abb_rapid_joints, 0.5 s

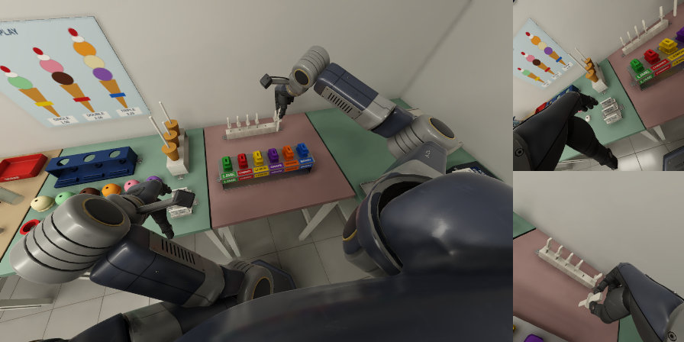R joints 57 82 -74 90 59 -76 40, 582 -304 1022, 1 2 -100, 99 -15 1, 5, tips 15 30 124, 16 57 125, 6 44 66, -10 40 58, -21 40 53. L joints -78 49 49 142 -60 -115 -28, 327 117 1025, 0 0 -100, -100 0 0, 96, tips 15 12 123, 21 -106 124, 4 -106 125, -13 -107 122, -28 -104 102. Torso joints 570. Base. Camera 100 -28 1421, 54 -20 -82, -36 -93 0
T_ROB_R: MoveAbsJ [57.0,82.1,-74.0,90.2,58.8,-75.6,39.5], vmax, fine, tool0;
T_ROB_R: g_MoveTo 5.2;
T_ROB_R: Set_thumb [15.0,30.1,123.9];
T_ROB_R: Set_index [16.0,56.7,125.2];
T_ROB_R: Set_middle [6.3,43.9,65.8];
T_ROB_R: Set_ring [-9.8,40.5,57.8];
T_ROB_R: Set_little [-21.4,39.9,52.8];
T_ROB_L: MoveAbsJ [-77.5,49.5,48.7,142.0,-59.7,-115.3,-28.2], vmax, fine, tool0;
T_ROB_L: g_MoveTo 96.0;
T_ROB_L: Set_thumb [15.0,12.0,123.1];
T_ROB_L: Set_index [21.1,-105.7,124.2];
T_ROB_L: Set_middle [4.0,-106.2,125.3];
T_ROB_L: Set_ring [-12.6,-106.9,121.5];
T_ROB_L: Set_little [-28.2,-104.4,102.2];
Set_torso [570.3];
Set_base [0.0,0.0,0.0];

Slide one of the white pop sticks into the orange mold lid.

T_ROB_R: MoveAbsJ [71.9,81.4,-69.8,113.2,63.6,-84.5,45.8], vmax, fine, tool0;
T_ROB_R: g_MoveTo 0.0;
T_ROB_R: Set_thumb [15.9,39.8,121.4];
T_ROB_R: Set_index [16.9,48.3,122.4];
T_ROB_R: Set_middle [6.4,45.0,62.5];
T_ROB_R: Set_ring [-10.7,42.2,55.9];
T_ROB_R: Set_little [-21.4,40.9,50.8];
T_ROB_L: MoveAbsJ [-77.6,49.2,49.1,141.9,-59.2,-115.1,-27.9], vmax, fine, tool0;
Set_torso [571.4];
Set_base [0.1,0.0,0.0];
